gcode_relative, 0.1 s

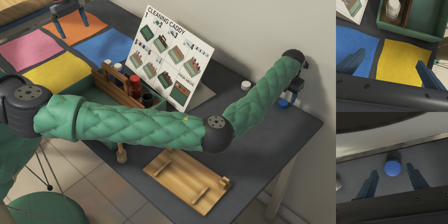R 827 -837 855, 16 -4 -99, -24 -97 0, 61. L 584 37 1025, -9 -39 -92, -98 22 0, 110. Base. Camera -372 -985 1929, 59 35 -72, 51 -86 0

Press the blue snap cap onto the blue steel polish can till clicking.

G4 P0
